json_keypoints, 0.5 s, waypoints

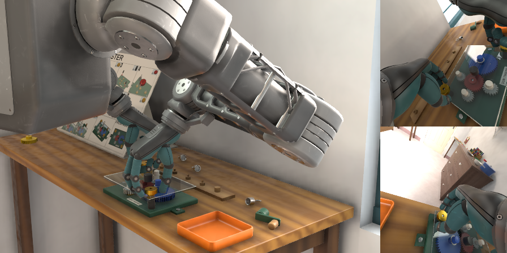R 349 3 857, 0 0 -100, -81 59 0, 34, tips 15 23 124, 23 71 126, 6 71 125, -10 41 66. L 484 124 858, 0 1 -100, -62 78 1, 32, tips 14 -23 124, 24 -71 126, 6 -71 126, -10 -40 66. Base. Camera -546 -700 1278, 80 54 -24, 56 -83 -1
{"right": {"points": [349.1, 3.1, 976.8, 370.2, -12.3, 856.7, 327.1, 19.3, 856.9], "thumb": [15.3, 22.6, 124.1], "index": [23.4, 71.1, 125.6], "middle": [6.1, 71.1, 125.4], "ring": [-9.9, 40.6, 65.6]}, "left": {"points": [484.3, 123.1, 977.9, 467.5, 144.2, 858.1, 500.2, 103.3, 857.7], "thumb": [14.5, -23.4, 124.0], "index": [23.7, -70.9, 125.8], "middle": [6.2, -70.6, 125.5], "ring": [-9.8, -40.4, 65.7]}, "base": [0.0, 0.0, 0.000]}

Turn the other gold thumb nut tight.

{"right": {"points": [348.0, 3.5, 977.7, 375.1, 4.1, 857.8, 321.5, 2.1, 857.7], "thumb": [15.5, 22.3, 124.2], "middle": [6.1, 70.5, 125.7], "ring": [-10.2, 40.4, 65.0]}, "left": {"points": [485.0, 123.7, 979.5, 459.9, 128.8, 859.4, 510.7, 117.6, 859.5], "thumb": [14.7, -23.8, 124.1], "index": [23.7, -70.8, 125.8], "middle": [6.2, -70.0, 125.5], "ring": [-9.8, -40.4, 65.8]}}
